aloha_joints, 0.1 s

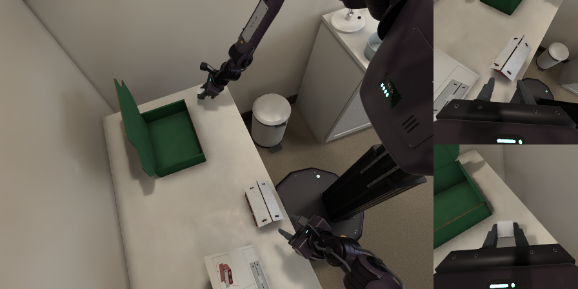R joints 53 63 -115 71 7 -22 -63, 506 -512 72, 62 -25 -75, -36 -93 1, 32. L joints 60 66 -122 121 -1 -22 -125, 324 124 153, 33 -48 -81, -83 -56 0, 49. Torso joints 937. Base. Camera 494 212 994, -1 -44 -90, -98 19 -9
[1.047, 1.144, -2.130, 2.112, -0.014, -0.387, -2.181, 0.44, 0.919, 1.092, -2.004, 1.246, 0.120, -0.391, -1.108, 0.29, 0.937, 0.000, 0.000, 0.000]

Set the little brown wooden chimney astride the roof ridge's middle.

[1.047, 1.143, -2.130, 2.112, -0.015, -0.386, -2.180, 0.44, 0.973, 1.181, -2.034, 1.425, 0.167, -0.374, -1.275, 0.24, 0.937, 0.000, 0.000, 0.000]
